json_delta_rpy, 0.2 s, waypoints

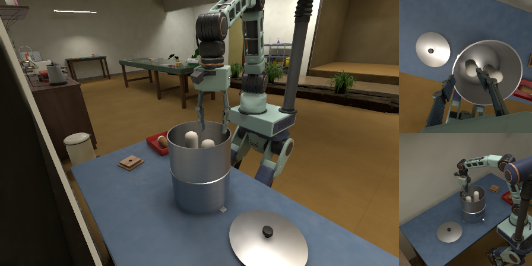R 470 172 334, 0 0 -100, 54 -84 0, 62. Base. Camera 867 609 593, -55 -71 -43, -78 63 -4

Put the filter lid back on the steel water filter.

{"arm": {"position": {"x": -3.5, "y": 54.0, "z": -1.0}, "rotation": {"roll": 0.0, "pitch": 0.0, "yaw": 8.0}}, "base": {"forward": -0.1, "left": 0.2, "turn_left": 0.0}}
